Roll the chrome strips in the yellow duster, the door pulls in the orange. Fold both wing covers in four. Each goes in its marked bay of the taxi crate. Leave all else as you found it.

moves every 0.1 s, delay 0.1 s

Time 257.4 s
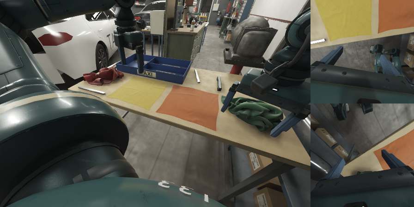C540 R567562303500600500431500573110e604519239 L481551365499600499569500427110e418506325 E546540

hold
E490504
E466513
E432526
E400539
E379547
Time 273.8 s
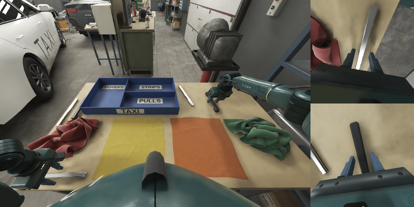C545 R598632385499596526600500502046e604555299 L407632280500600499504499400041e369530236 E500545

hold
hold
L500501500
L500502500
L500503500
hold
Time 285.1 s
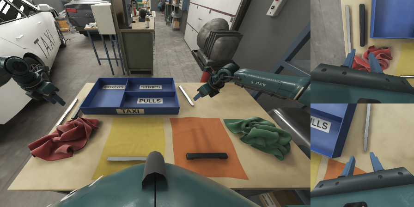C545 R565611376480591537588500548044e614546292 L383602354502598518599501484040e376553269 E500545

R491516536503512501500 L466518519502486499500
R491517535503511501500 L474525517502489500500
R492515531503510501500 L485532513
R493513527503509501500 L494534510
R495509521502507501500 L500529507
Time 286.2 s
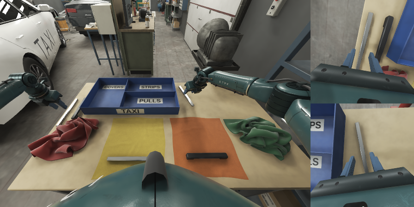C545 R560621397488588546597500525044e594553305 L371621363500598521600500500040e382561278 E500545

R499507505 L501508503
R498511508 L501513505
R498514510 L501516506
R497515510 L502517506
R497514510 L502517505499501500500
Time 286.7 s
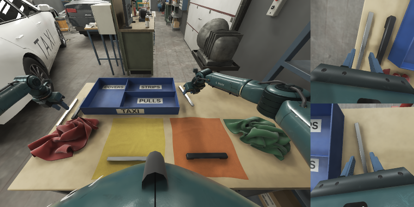C545 R559626400488588546597500525044e589557306 L372626365500598521600500500040e384563280 E500545

R498512509 L502514504
R499509507 L501509503
L500505501
hold
hold
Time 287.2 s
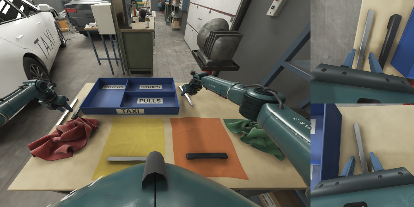C545 R558631404488588546597500525044e580561308 L372632367500598520600500499040e388565283 E500545

R500500500
hold
L500501500
L500503500
L500504500
L500503500
L500503500
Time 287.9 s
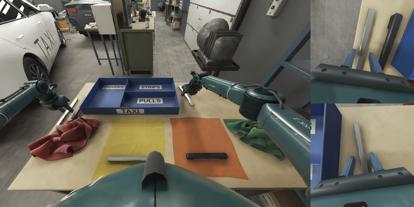C545 R558631404488588546597500525044e580561308 L372633367500598520600500499040e388566283 E500545

L500504500
L500504500
L500503500
L500500500
hold
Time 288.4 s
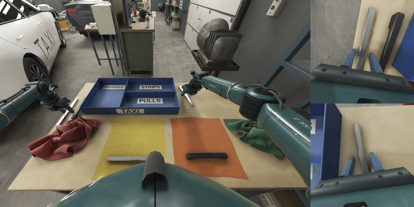C545 R558631404488588546597500525044e580561309 L372634367500598521600500499040e388566284 E500545

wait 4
R500501500
R500502500
R500503500
R500503500
R500504500
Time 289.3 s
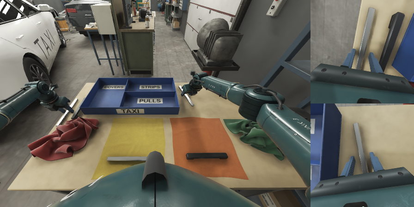C545 R558632404488588546597500525044e580561308 L372634367500598520600500499040e388566284 E500545

R500504500
R500500500
hold
hold
hold
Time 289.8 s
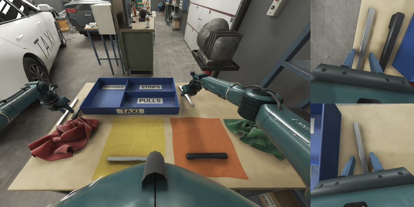C545 R558633404488588546597500525044e580562308 L372634367500598520600500499040e388566284 E500545

hold
hold
hold
R500499500
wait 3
R500500500500500500460 L500500500500500500460
R500500500500500500460
R500500500500500500460
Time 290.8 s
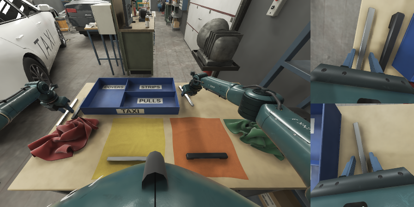C545 R558632404488588546597500525032e580561308 L372634367500598520600500499032e388566284 E500545

hold
hold
hold
hold
hold
R500495500 L500493500
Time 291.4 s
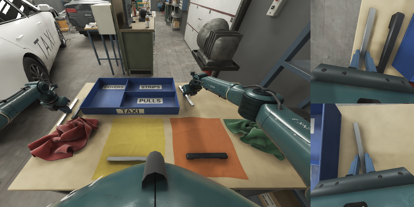C545 R558632404488588546597500525017e580561308 L372634367500598520600500499017e388566284 E500545

R501489499 L500484500
R501482498 L500473500
R501476498 L500465500
R501471497 L500456500
R503468495 L501452499
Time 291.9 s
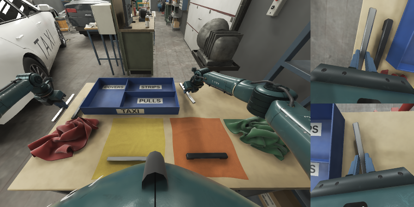C545 R558622403488588546597500525017e586555308 L372619367500598520600500499017e385561282 E500545

R503471490500498500500 L505452497500501500500
R502476485499496500500 L511457495501504499500
R502483482499493500500 L519469491500509500500
R502489480500490501500 L525483487500514500500
R502495477500488501500 L531493485500517500500
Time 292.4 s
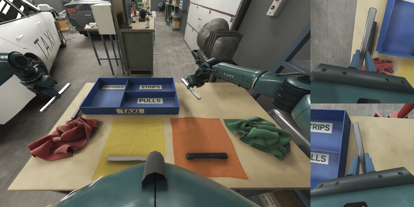C545 R560611396485588545595500532017e596549304 L378600364502598521599501490017e381555279 E500545

R501497475500487500500 L534497483500518500500e491496485
R501498474499488500500 L535499482500519500500
R502499474499488500500 L535499481500518499500
R502499473500488500500 L536499482499518499500
R502499472500488500500 L536498482499518500500
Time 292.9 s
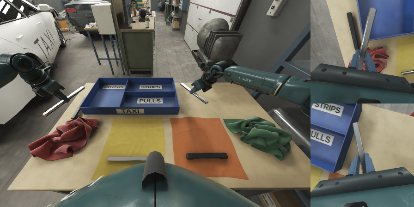C545 R560609382475588540585499553017e609548296 L397599354509598519591500458017e377554271 E500545

R502499473499488500500 L535498482500518500500
R502500474499488500500 L535499481500517500500
R500500474500488501500 L535500481500518500500
R500499475500488501500 L536500482499518500500
R499499475499488500500 L536501481499518500500
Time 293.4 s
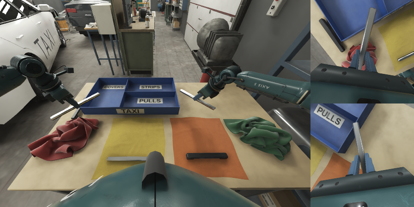C545 R561609368467588534571500571017e618548287 L416598343514598515571501430017e375554268 E500545

R498500476499488500500 L535503481500518499500
R497501476500488500500 L535505480500517499500
R496501476500488500500 L537506479500516500500
R495502474500487500500e507496491 L539508478500515500500
R493502472499487500500e507497490 L541510476500514500500e506505510
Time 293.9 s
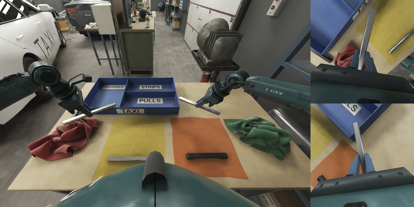C545 R559609355460588525553500585017e623548281 L435600332518598510546501411017e376556270 E500545

R491502471499488500500e506500491 L542512475499513500500
R489503470500488500500 L542513475500513500500
R487505471500488500500 L541516475500513500500
R485505472500488500500 L540517475500513500500
R483505473500488500500 L540517475500513500500
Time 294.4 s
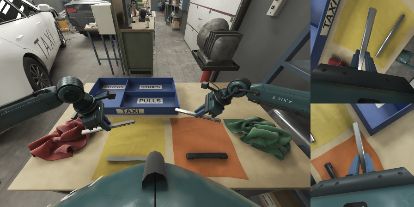C545 R553611340456588516533500595017e627548276 L457608318520598505523500403017e381562276 E500545

R482506474499488500500 L540517475500513500500
R482506475499488500500 L539520476499513500500
R482506475500488501500 L534524479499512500500
R483505477500489501500 L523530486500508500500
R486504480500491500500 L511533493
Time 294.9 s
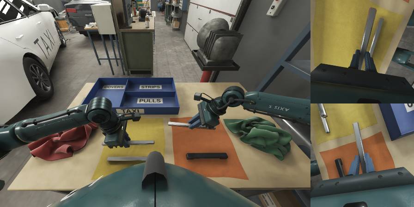C545 R544614326453588505511500599017e626550276 L477619305520598500500500400017e393573285 E500545

R489503485500493500500 L503529498
R492502490500495500500 L500520500
R496501495 L500510500
R499500498500499500500
hold
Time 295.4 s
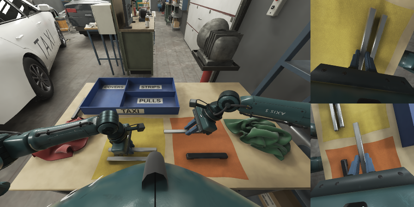C545 R539615320453588501501500600017e625551277 L478630304521598500499500400017e395578283 E500545

hold
L500502501
L500505500
L500507500
L500506500
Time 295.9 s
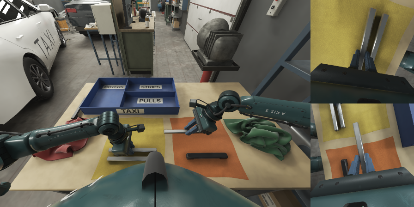C545 R539615320453588501501500600017e625551277 L478631304521598500499500400017e395579283 E500545

L500504500
hold
hold
hold
L500500500500500499510
L500500500500500499506
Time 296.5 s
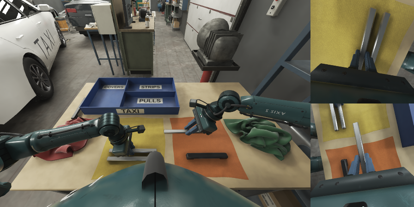C545 R539615320453588501501500600017e625551277 L478633304521598500499500400017e395579283 E500545

hold
hold
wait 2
R497501500 L499493500
R494501499 L498484499
R489501498e494497509 L497474499500500501500
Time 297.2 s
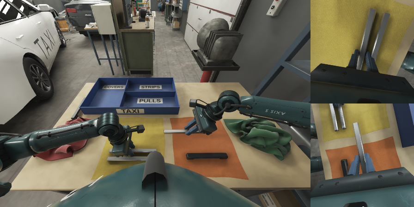C545 R539615320453588501501500600017e625551277 L478632304521598500499500400023e395579282 E500545

R485500498e493497511 L495468501500499501500
R482500498e491502512 L487465506500496501500
R480501497 L478466510500492501503
R479501497 L470471515499487501500
R479501497 L464477519499484501500
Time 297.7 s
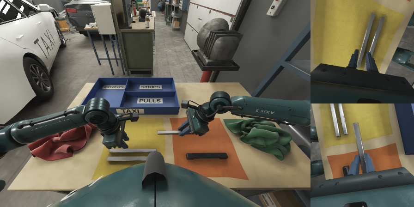C545 R530616319453588501501500600017e620552284 L471614307520598502507500400026e388569282 E500545

R479501497 L461480522499483501500
R479501497 L460481522500483501500
R479501497 L459481522500483502500
R479502497 L459481522499483502500
R479502497 L460481522499483501503
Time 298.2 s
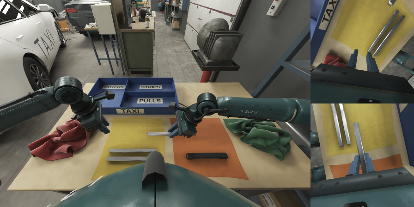C545 R519617317453588501501500600017e614554290 L452604318516598506535500406026e380561275 E500545

R479501497 L459482523500483501500
R480500498e484499513 L460485524500483502500
R480501498 L461488525499483502500
R479501497 L462491524499483501500
R479501496 L464493524500483501500
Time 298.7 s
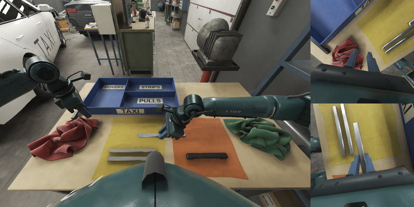C545 R507618316453588501501500600017e604556299 L429595333511599509565500424029e376555270 E500545

R479501497 L467496523500483501503
R479501498 L470498523499482501500
R479501497 L472500524499482501500e504498509
R479501497 L472502524499483501500e505498511
R479501497 L472504524499483500500
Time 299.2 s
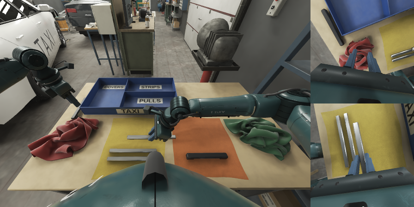C545 R496618315453588501501500600017e594558304 L412594346506599510586500449032e378554274 E500545

R479501497 L471505525499482500500
R480502498 L472506525500483501500
R480502497499500500500 L473506525500483501500
R479504497 L474507524499482501500
R480506497 L475509524499483501500
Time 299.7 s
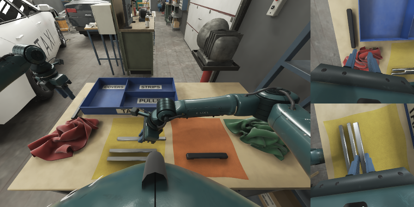C545 R485619313453588500501500600017e586560307 L398596358503599510597500476032e382555280 E500545

R484511498 L478517521500486501500
R489514498 L483525518500490501500
R494516498 L490532512500494501500
R498515500 L496534507
R500512499 L499528504
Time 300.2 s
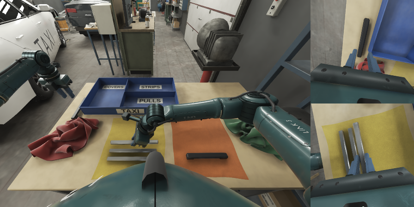C545 R478626312453588500501501600017e578565308 L388609369500600509600500500032e390558289 E500545

R500509499e498501500 L499520502
L500510501
hold
L501500500
hold
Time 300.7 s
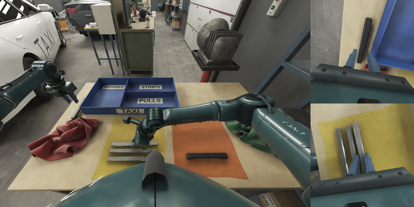C545 R478629312453588500501501600017e577565308 L388616370499600509600501499032e391560290 E500545

L500501500
R500500501 L500504501
R500501502 L500508501
R500501503 L501513502
R500502503501500500500 L501516502500500499500
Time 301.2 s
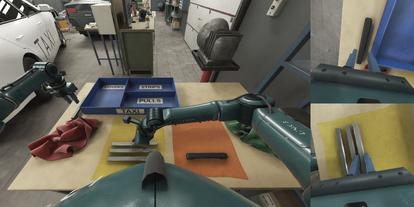C545 R478629313453588500501501600017e577565308 L388618370499600509600501499032e392562290 E500545

R500503503 L501518503
R500504501 L501518503
R500503501 L501518503
R500503500 L501518503500501500500
R500503500 L500515502
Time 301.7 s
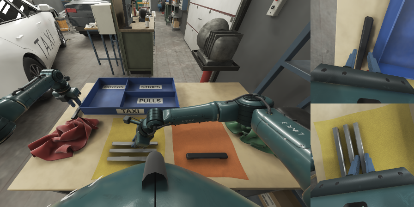C545 R478631314453588501501500600017e577566308 L388627371500600509600500499032e395564292 E500545

R500503500 L500510501
L500505501
hold
hold
hold
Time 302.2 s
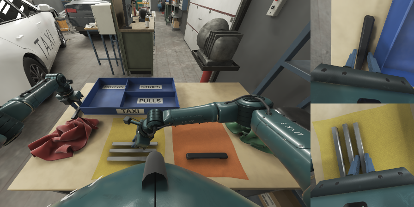C545 R478632314453588501501500600017e577567307 L388632372500600509600500498032e398566293 E500545

R500500500500500499510 L500499500500500500468
R500500500500500499506
L500500500
hold
hold
R500500500
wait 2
R501497500 L500496500
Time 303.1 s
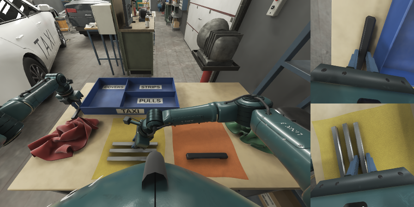C545 R478632314453589501501500600023e577566308 L388632372500600509600500498023e398566293 E500545

R501494500500500500503 L499490499
R502489500 L499481499
R502487500500500500510 L499476499e492488499
R501488498500500499500 L500471500
R501491496500499497511 L500468499
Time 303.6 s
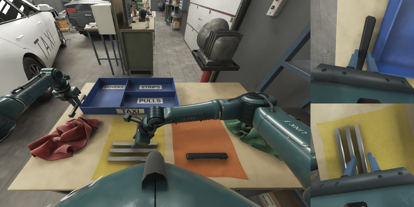C545 R479627313454589501501500600034e578564308 L388623372500600509600500498023e395563292 E500545

R500494495500500496500 L500467499499499500500
R500497495500500495515 L499467498
R500499495500500494500 L502467496
R500499495500500494516 L506470493500501500500
R499500494500500494500 L509476491501507499500
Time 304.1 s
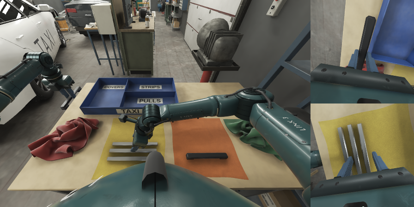C545 R479625311463593501501500600066e574561310 L389604370500600509600500499023e391556291 E500545

R500500494500500494515 L512485489501513499500
R500500495500500494500 L515492486501516499500
R500499495500500494515 L518495485501517500500
R499499494500500494500 L519496484501517500500
R500500495500500494515 L520498483500517499500
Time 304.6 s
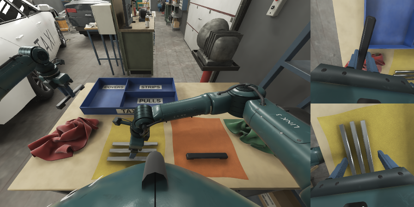C545 R478624307473596500501500600093e567558311 L398599362503599510596500471023e385556284 E500545

R500501495500500494500 L520498482501518499500e490497487
R500502495500500494508 L520498482501518499500
R500505495500500495500 L520497482501517499500
R500510497500500497500 L520498483501517499500
R499513498 L518498484501516500500
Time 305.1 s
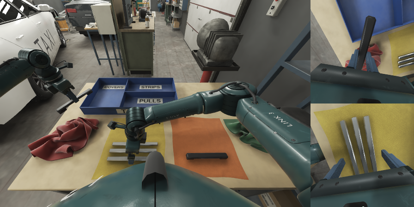C545 R478627305482598500501500600110e562558312 L408598352508599510581500442023e380555277 E500545

R500514499 L516498486500513500500
R500512499 L511498490500510499500
R500509500 L508499493500507499500
hold
L501500499500501500500
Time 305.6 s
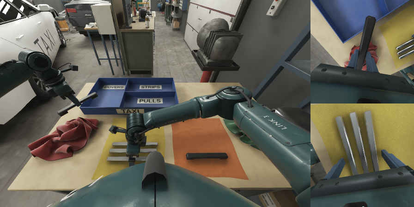C545 R478632305482598500501500600110e561561311 L414597347510599509570499429023e379555274 E500545

R500500500
hold
R500500500500500500492
hold
hold
hold
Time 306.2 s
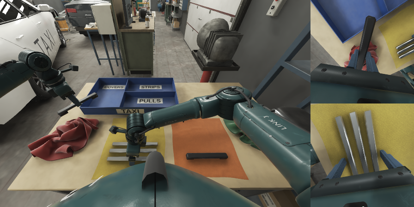C545 R478632305482598500501500600102e561561311 L414597347510599509570499429023e379555274 E500545

R500500500500500500493
hold
R500500500500500500492
hold
R500500500500500500492
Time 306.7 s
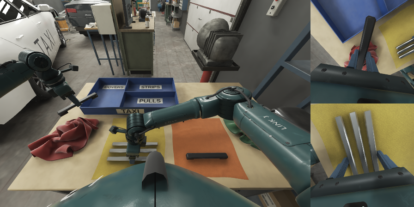C545 R478632305482598500501500600087e561561311 L414598347510599509570499429023e379555274 E500545

hold
R500500500500500500492
hold
R500500500500500500492
hold
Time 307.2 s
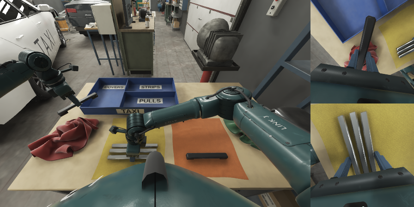C545 R478632305482598500501500600067e561561311 L414597347510599509570499429023e379555274 E500545

R500500500500500500492
hold
hold
hold
R500500500500500500511
hold
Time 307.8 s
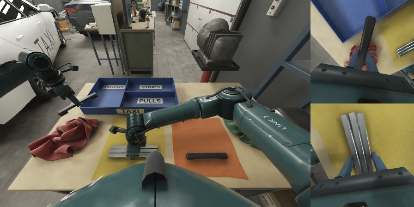C545 R478632305482598500501500600059e561561311 L414597347510599509570499429023e379555274 E500545

hold
hold
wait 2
R501492500
R502482500
R507473502500500499500
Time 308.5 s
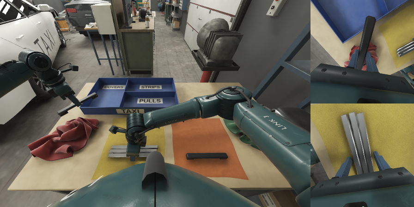C545 R478631305482598500501500600066e562561311 L414598347510599509570499429023e379555274 E500545

R513468503500500499493
R521470506
R527474508499500500487
R531478509
R531480509
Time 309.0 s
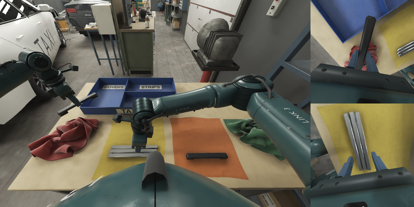C545 R487616307483598500501500600052e571552312 L414598347510599509570499429023e379555274 E500545

R526484507
R519488506
R510494503
R503498501500500500497
hold
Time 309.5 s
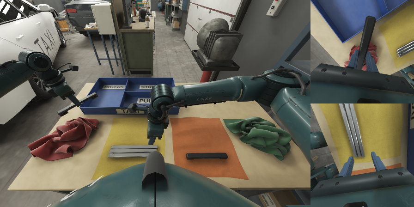C545 R499609310483598500501500600052e584547310 L414597347510599509570499429023e379555274 E500545

hold
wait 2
B498498500
B493491500
B486483501
B479475501
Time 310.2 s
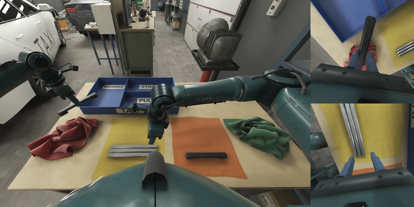C545 R499609310483599500501501600049e584547310 L414598347511599509570499429023e379555274 E500545

B476472501
B477472501
B481477501
B487485501
hold
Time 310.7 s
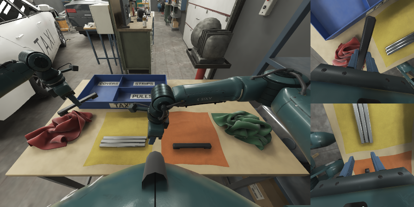C545 R499609310482598500501500600049e584547310 L414597347510599509570500429023e379555274 E500545

hold
hold
hold
hold
hold
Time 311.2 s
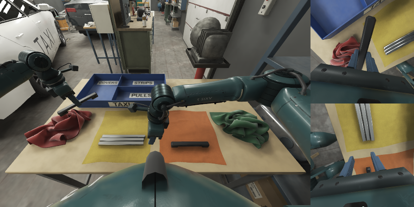C545 R499609310483598500501500600049e584547310 L414598347510599509570499429023e379555274 E500545

hold
R507499500500502500500 L507501499500502500500
R515498500500505499500 L516502497500504500500
R524498500499508498500 L526503495500507501500
R531497499499511498496 L534505494500510501500
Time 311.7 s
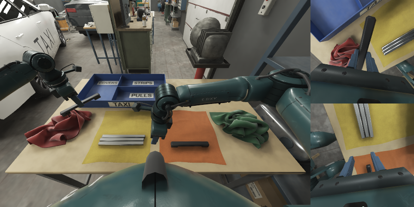C545 R503608310483599500506500600049e586547309 L418598346510599509567500426023e379556275 E500545

R539496499499514498500 L541506493499512501500
R543496499499515497495 L546506493499513501500
R545496499498516497500 L549506492500514501500
R545496499498516497500 L549507492500514500500
R546495499498515497500 L549507492500514500500
